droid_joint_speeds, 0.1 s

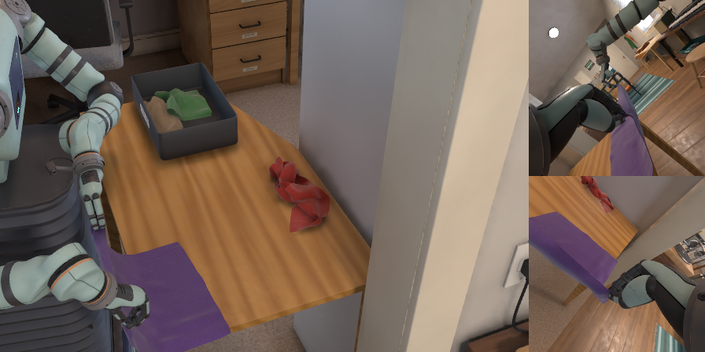R joints -25 57 43 110 111 -96 12, 283 -537 930, -15 6 -99, 98 17 -14, 0, tips 12 38 102, 17 44 105, 4 42 103. L joints 53 -1 -72 106 33 -59 45, 234 -272 929, 8 -46 -88, -14 87 -47, 0, tips 12 -39 102, 17 -45 104, 4 -44 104. Torso joints 255. Base. Camera 367 -1332 1877, 16 76 -63, 98 -20 0

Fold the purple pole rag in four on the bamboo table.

[-0.03, -0.02, 0.02, 0.04, 0.00, 0.00, 0.00, 1.00, 0.000, 0.000, 0.000, 0.000, 0.000, 0.000, 0.000, 0.000, 0.000, 0.02, 0.00, 0.00, 0.02, 0.01, -0.03, 0.02, 1.00, 0.000, 0.000, 0.000, 0.000, 0.000, 0.000, 0.000, 0.000, 0.000, -0.006, 0.000, 0.000, 0.00]
